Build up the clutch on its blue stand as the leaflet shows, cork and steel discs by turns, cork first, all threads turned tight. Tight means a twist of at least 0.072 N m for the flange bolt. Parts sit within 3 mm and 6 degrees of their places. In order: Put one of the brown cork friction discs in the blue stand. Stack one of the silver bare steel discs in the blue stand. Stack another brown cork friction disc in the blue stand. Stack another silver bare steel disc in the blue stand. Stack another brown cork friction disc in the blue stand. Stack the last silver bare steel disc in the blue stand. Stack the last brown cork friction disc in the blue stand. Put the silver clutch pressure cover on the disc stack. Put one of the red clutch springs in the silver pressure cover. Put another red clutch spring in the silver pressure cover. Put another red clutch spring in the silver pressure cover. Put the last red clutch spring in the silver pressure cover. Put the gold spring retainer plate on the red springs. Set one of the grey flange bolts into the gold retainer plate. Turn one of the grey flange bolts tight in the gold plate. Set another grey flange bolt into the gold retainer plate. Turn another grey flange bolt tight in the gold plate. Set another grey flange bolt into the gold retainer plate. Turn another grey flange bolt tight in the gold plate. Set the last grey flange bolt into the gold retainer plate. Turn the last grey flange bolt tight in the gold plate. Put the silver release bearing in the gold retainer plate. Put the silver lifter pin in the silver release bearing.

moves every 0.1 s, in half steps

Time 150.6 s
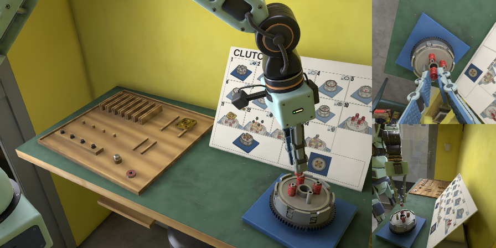C533 R554609383525597504488499599016e460497383

R528524469498506499500
R516522482
R507516492
R503506497501500498500
hold
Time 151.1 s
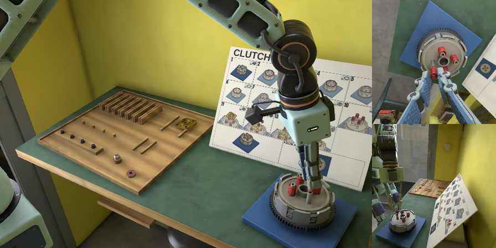C533 R558614378525597502491500600016e465501382

hold
R498502501
hold
R498502501
R500504500
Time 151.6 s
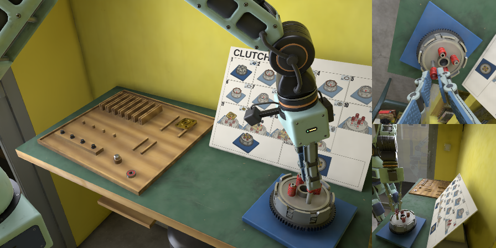C533 R557614378526597502491500600016e465501382

hold
hold
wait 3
R498504499
R498508501
R500510500
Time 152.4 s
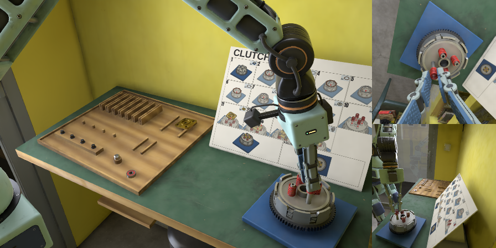C533 R557615378526597503491500600016e465501382

R500510500
R500500500
hold
hold
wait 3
R500498500
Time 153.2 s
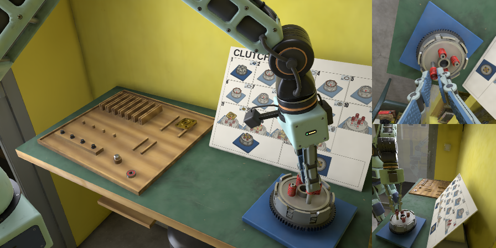C533 R557616379526597502491500600015e465501382

R501496498
R501494498
R500494500
hold
hold
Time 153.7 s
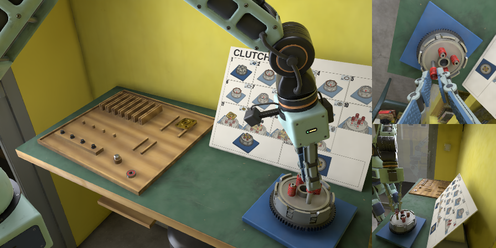C533 R557615378526597502491500600015e465501382

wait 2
R500502500
R500506500
R500510500
R500510500
R500510500
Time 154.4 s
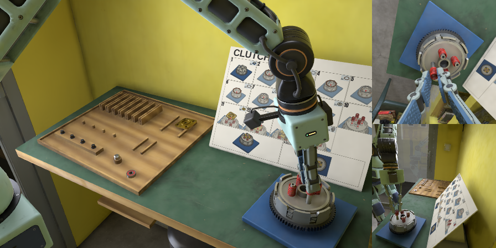C533 R558616378526597502491500600015e466501382

R500512500
R500512500
R501510498
R501510498
R500510500
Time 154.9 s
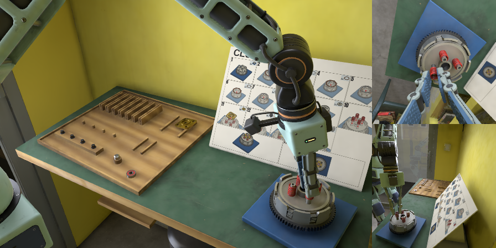C533 R558620378525597502491500600015e467503382

R500512500
R500512500
R500512500
R499510502
R499510502
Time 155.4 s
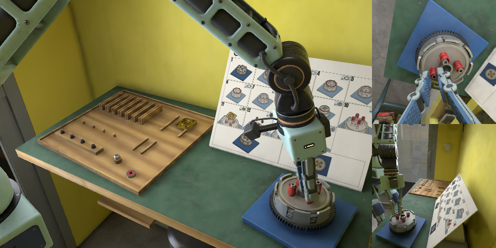C533 R558622378526597502491500600015e468504382

R498510499
R498506499
R500500500
R500500500
hold
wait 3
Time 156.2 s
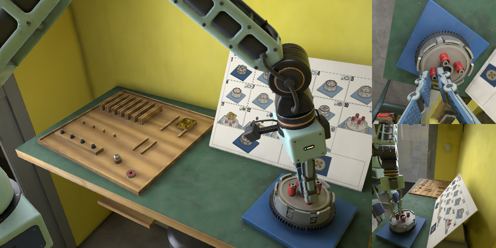C533 R558623378526597502491500600015e469504382

R500500500500500500510
R498500499500500500509
hold
hold
hold
hold
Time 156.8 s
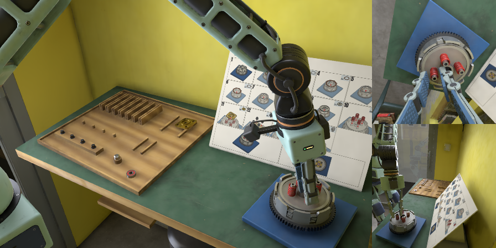C533 R557623378526597503491500600024e468504382

R502492501
R499484502
R496476505
R489470509499498502523
R477472522499492502500
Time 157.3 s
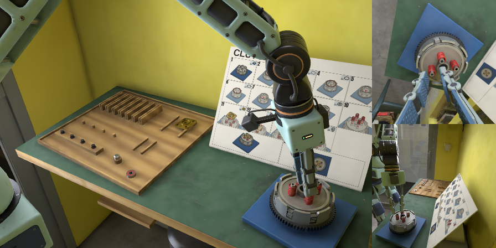C533 R556617380525597503490500599029e466502382

R462478537497488503500
R445492555494484505500
R433504566494482505500
R427512572494480505500
R425512572494478507500
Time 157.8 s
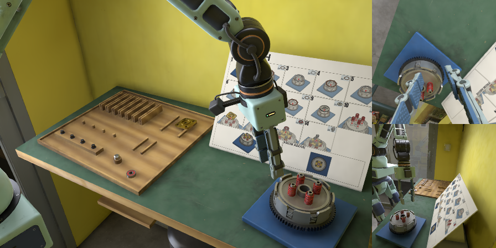C533 R539617396521598502473504596047e456496387

R422512573494478507500
R424512574494478507500
R426512576494478507500
R428514577494478507500
R433514579494478505500e464506537
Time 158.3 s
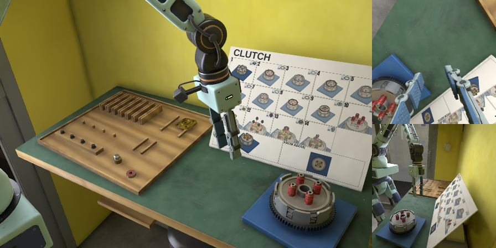C533 R518620417516599500453507588047e445494395

R441512583494478505500
R451512590493480504500
R462512595493480504500
R465514600493478504500
R467512601493478502500
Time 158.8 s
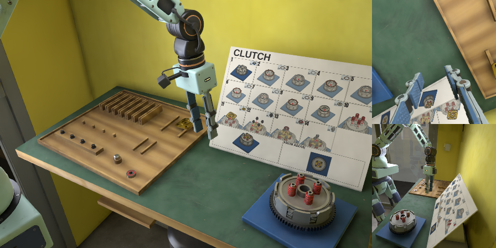C533 R506624442513599496436512576047e438500407

R469512599494478500500
R469512599493478502500
R468512601493478502500
R468512601495478503500
R469518591496482501500
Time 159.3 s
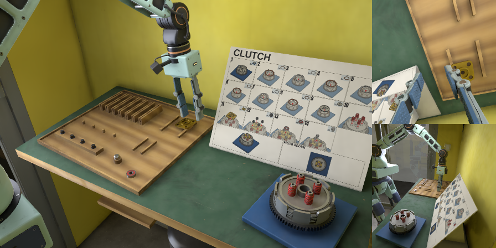C533 R497627470512599492422515561047e435512420

R472524583496484501500
R477532564498488501500
R482534547500492500500
R488528526
R494518513
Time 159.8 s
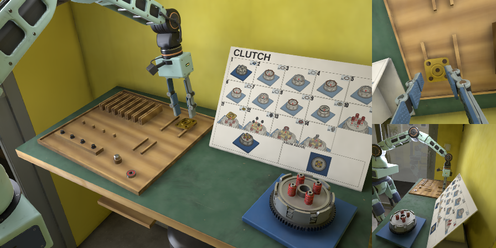C533 R492635483513599490417516554047e435525428

R498510506
hold
hold
hold
R500504500
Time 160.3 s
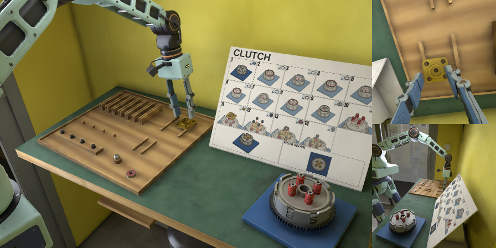C533 R492636483513599491417516554047e435526428

R500510500
R499516502
R501520502
R501520502
R500518500
